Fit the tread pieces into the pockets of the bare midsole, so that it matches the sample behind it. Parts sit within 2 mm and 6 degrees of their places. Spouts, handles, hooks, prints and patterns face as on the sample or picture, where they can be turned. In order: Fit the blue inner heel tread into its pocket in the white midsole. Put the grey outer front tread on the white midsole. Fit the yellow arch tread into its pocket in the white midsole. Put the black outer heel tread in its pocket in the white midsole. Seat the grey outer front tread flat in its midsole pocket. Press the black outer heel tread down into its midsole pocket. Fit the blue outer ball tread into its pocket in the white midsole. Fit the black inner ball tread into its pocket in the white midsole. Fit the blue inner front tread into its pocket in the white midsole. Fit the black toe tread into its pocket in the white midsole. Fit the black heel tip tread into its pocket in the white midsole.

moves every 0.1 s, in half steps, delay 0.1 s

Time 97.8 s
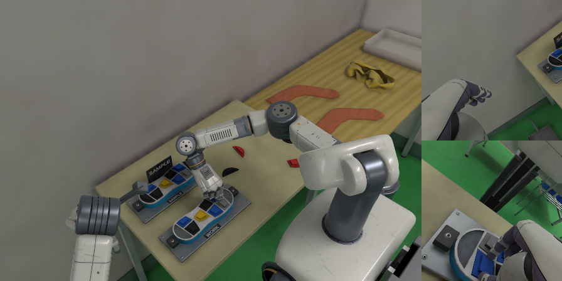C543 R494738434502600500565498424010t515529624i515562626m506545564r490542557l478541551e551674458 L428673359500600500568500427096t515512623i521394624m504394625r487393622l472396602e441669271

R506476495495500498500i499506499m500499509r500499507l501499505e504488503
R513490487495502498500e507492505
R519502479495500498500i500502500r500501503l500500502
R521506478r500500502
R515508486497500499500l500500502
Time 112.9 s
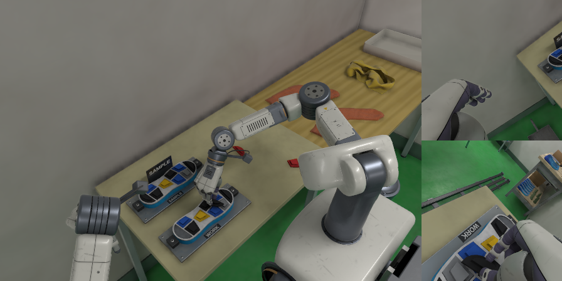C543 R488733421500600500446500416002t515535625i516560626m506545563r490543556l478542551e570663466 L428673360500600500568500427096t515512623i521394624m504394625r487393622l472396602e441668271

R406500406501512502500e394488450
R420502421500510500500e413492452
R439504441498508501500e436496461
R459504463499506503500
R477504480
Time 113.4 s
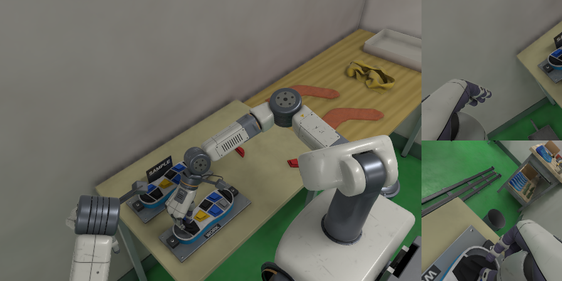C543 R468733401501600500439500421002t515535625i516560626m506545563r490543556l478542551e550661456 L428673359500600500568500427096t515512623i521394624m504394625r487393622l472396602e441668271

hold
hold
hold
hold
R501510502497500499500
R501518502495498498500
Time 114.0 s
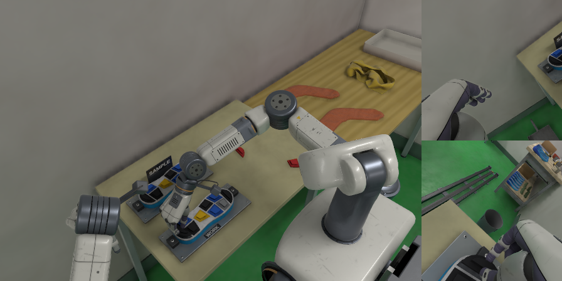C543 R466734399500600500438500421002t515535625i516560626m506545563r490543556l478542551e549662455 L428673360500600500568500427096t515512623i521394624m504394625r487393622l472396602e441668271

R501522502
R501518502
R498516501
R500514500
R500512500
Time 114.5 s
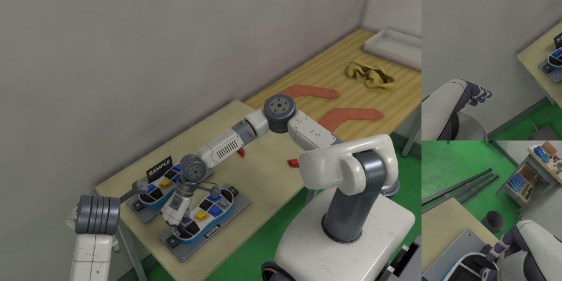C543 R466738400500600498439498421002t515535625i516559626m506545563r490543556l478542551e549666455 L429673360500600500568500427096t515512623i521394624m504394625r487393622l472396602e441668271

hold
R500510500
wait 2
R500504500t501513496i502487496m500500501r500500501
R500498500t500505498i501494498m500500502r500499502l500500502
R500486500t500497499i500502499m500500506r500498507l501497505
R500476500499500503500t500494500i500505500m500499506r500499505l501497507
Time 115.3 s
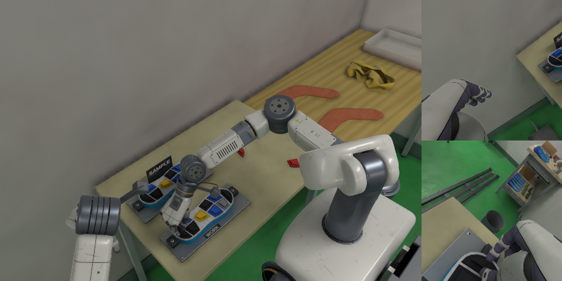C543 R466738400501600498439499421003t515535624i516560626m506545564r490542558l478542552e549666456 L428673360500600500568500427096t515512623i521394624m504394625r487393622l472396602e441668271

R497476495498500505500t500494500m500499505e505486502
R494492487496500506500m500500503r500500502l500500504e499494498
R488502481t500499500m500500502r500500502
R486506480497500504500m500500502r500500502
R489510487m500500502r500500502
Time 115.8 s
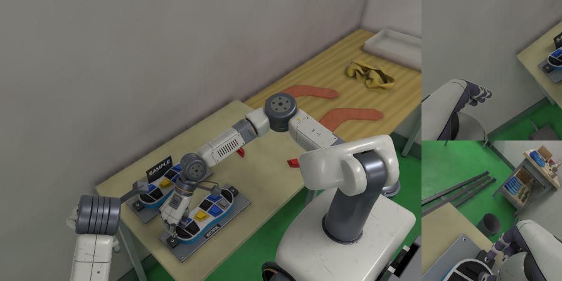C543 R465735397497600496439495421010t515529624i516565626m507544571r490541564l478539560e548665455 L429673360500600500568500427096t515512623i521394624m504394625r487393622l472396602e441668271

R496512496m500500502
R500516500m500500502
R500520500r500499501
R500520500
hold
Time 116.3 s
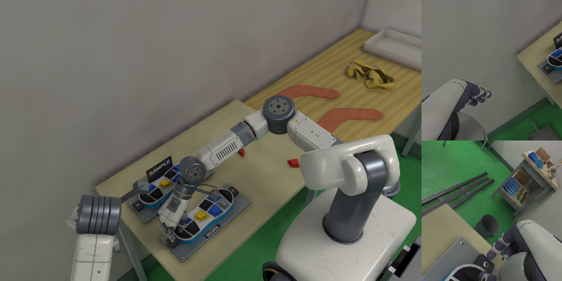C543 R464736396496600496439494421009t515530624i516565626m507544574r490540566l478539560e547666454 L429673360500600500568500427096t515512623i521394624m504394625r487393622l472396602e441668271

hold
R503500501t499486501i499512500
R507480505500502500500t499470500i499524499
R521458519500506500500t500462498i499525499
R539440532500508500500t500480499i500516499e551452526
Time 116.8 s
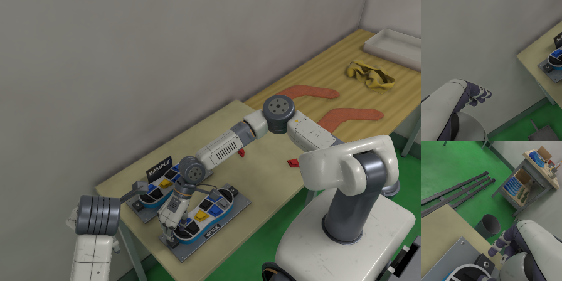C543 R464734397497600496438495422038t515510625i515582626m507544574r490540566l478539560e550663456 L428673360500600500568500427096t515512623i521394624m504394625r487393622l472396602e441668271

R562432552500512500500t500496500e575440534
R580430565500516500500t501505501e600438539
R590432578501520497500t500504500e618446539
R598438583501520497500t500502500e628454532
R600452584501520497500e632466526
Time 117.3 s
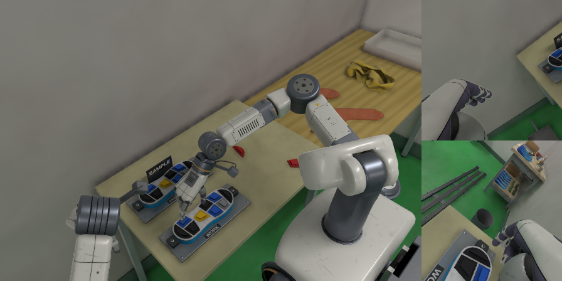C543 R482717412496600497428495430052t515501624i515592625m507544574r490540566l478539560e575649465 L428673360500600500568500427096t515512623i521394624m504394625r487393622l472396602e441668271

R601464586501520497500e635480519
R600482584503522496500
R601494586503522496500
R599500585500520496500e624518498
R599500585500520496500
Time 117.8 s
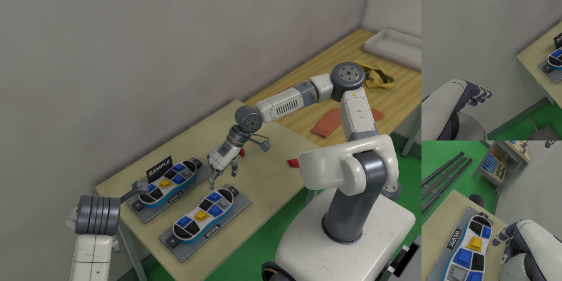C543 R507711433497600499417497445052t515501624i515592625m507544574r490540566l478539560e608649468 L428673360500600500568500427096t515512623i521394624m504394625r487393622l472396602e441668271

R598500583503520496500
R597500581503520496500
R585500571501518497500e594530473
R571502561501516497500
R547500541501510497500
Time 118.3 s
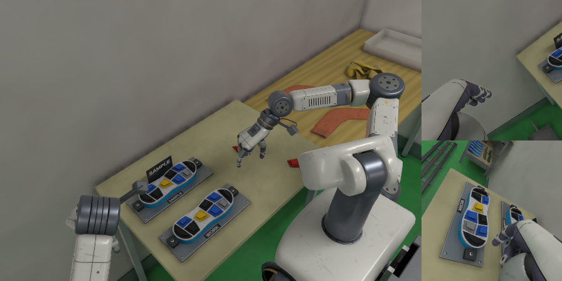C543 R531711453499600499408499460052t515501624i515592625m507544574r490540566l478539560e635657462 L429673360500600500568500427096t515512623i521394624m504394625r487393622l472396602e441668271

R530500528501506497500
R513500513
hold
hold
hold
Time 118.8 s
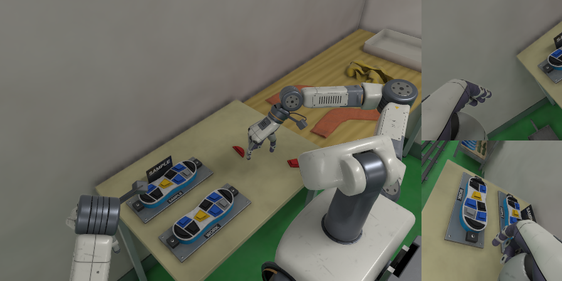C543 R536711458500600500407500463052t515501624i515592625m507544574r490540566l478539560e639659461 L428673360500600500568500427096t515512623i521394624m504394625r487393622l472396602e441668271

hold
hold
hold
hold
hold
